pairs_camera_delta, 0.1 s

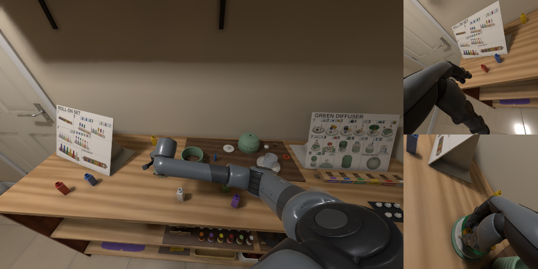R -208 162 685, 1 79 61, -63 -47 62, 9, tips 16 34 123, 25 61 125, 6 57 124, -13 41 57. L -548 207 255, -1 79 61, 43 56 -71, 96, tips 17 13 122, 29 -106 123, 6 -107 125, -18 -107 121. Base. Head -25 38. Camera 612, 0 -79 -62

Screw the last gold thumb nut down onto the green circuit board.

R: position x=-1 y=+1 z=+1 rotation rx=+0.0 ry=+20.7 rz=+15.7 grip=-9 thumb thumb_x=+3 thumb_y=+11 thumb_z=-4 index index_x=-1 index_y=-7 index_z=-2 middle middle_x=+0 middle_y=-4 middle_z=-2 ring ring_x=+0 ring_y=+1 ring_z=-1 | L: position x=+0 y=+0 z=+0 | head pan=+0.1 tilt=+0.0
